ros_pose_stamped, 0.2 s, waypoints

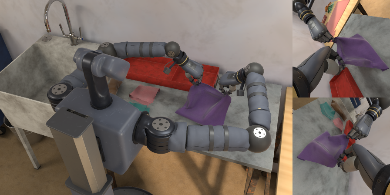R 542 -333 167, 29 -1 -96, 5 100 0, 0, tips 17 41 123, 21 54 125, 7 45 63, -10 43 56, -22 42 51. L 545 -172 164, 29 -1 -96, 4 100 0, 0, tips 16 -40 123, 17 -55 124, 7 -45 63, -10 -43 56, -22 -42 51. Base. Camera -539 -555 1141, 62 38 -68, 48 -88 -6
right_pose: {position: {x: 0.5417, y: -0.3332, z: 0.1671}, orientation: {x: 0.025, y: 0.989, z: -0.002, w: 0.145}}
right_gripper: {position: 0.0000}
right_thumb: {thumb_x: 0.0167, thumb_y: 0.0407, thumb_z: 0.1230}
right_index: {index_x: 0.0206, index_y: 0.0544, index_z: 0.1249}
right_middle: {middle_x: 0.0067, middle_y: 0.0451, middle_z: 0.0626}
right_ring: {ring_x: -0.0102, ring_y: 0.0429, ring_z: 0.0561}
right_little: {little_x: -0.0220, little_y: 0.0417, little_z: 0.0508}
left_pose: {position: {x: 0.5450, y: -0.1723, z: 0.1641}, orientation: {x: 0.019, y: 0.989, z: -0.002, w: 0.146}}
left_gripper: {position: 0.0000}
left_thumb: {thumb_x: 0.0161, thumb_y: -0.0403, thumb_z: 0.1228}
left_index: {index_x: 0.0173, index_y: -0.0551, index_z: 0.1236}
left_middle: {middle_x: 0.0068, middle_y: -0.0450, middle_z: 0.0626}
left_ring: {ring_x: -0.0100, ring_y: -0.0426, ring_z: 0.0559}
left_little: {little_x: -0.0218, little_y: -0.0418, little_z: 0.0510}
base: {forward: 0.0000, left: 0.0000, turn_left: 0.000}

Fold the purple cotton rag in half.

right_pose: {position: {x: 0.5479, y: -0.3303, z: 0.1912}, orientation: {x: 0.021, y: 0.983, z: 0.000, w: 0.181}}
right_thumb: {thumb_x: 0.0172, thumb_y: 0.0560, thumb_z: 0.1172}
right_index: {index_x: 0.0195, index_y: 0.0387, index_z: 0.1174}
right_middle: {middle_x: 0.0067, middle_y: 0.0451, middle_z: 0.0625}
right_ring: {ring_x: -0.0107, ring_y: 0.0424, ring_z: 0.0557}
right_little: {little_x: -0.0216, little_y: 0.0417, little_z: 0.0508}
left_pose: {position: {x: 0.5500, y: -0.1676, z: 0.1873}, orientation: {x: 0.012, y: 0.984, z: 0.000, w: 0.179}}
left_thumb: {thumb_x: 0.0173, thumb_y: -0.0544, thumb_z: 0.1167}
left_index: {index_x: 0.0192, index_y: -0.0411, index_z: 0.1177}
left_middle: {middle_x: 0.0068, middle_y: -0.0445, middle_z: 0.0628}
left_ring: {ring_x: -0.0105, ring_y: -0.0421, ring_z: 0.0565}
left_little: {little_x: -0.0215, little_y: -0.0418, little_z: 0.0510}
base: {forward: -0.0001, left: 0.0000, turn_left: 0.000}
